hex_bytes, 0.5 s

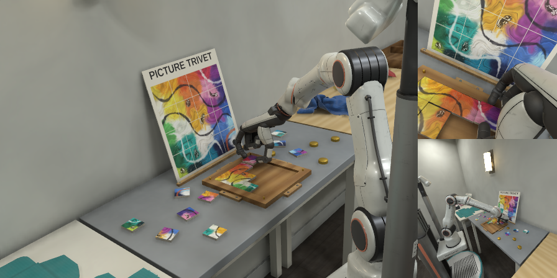R 88 688 1377, -19 97 -18, -73 -1 69, 24, tips 23 36 155, 24 98 157, 9 64 89, -14 61 80, -31 60 72. Base. Camera 1528, -3 40 92, 100 8 0

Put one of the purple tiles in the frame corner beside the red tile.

7EE830847800800800CF87FE78C8237EF877826800800800800800800800800800800800800
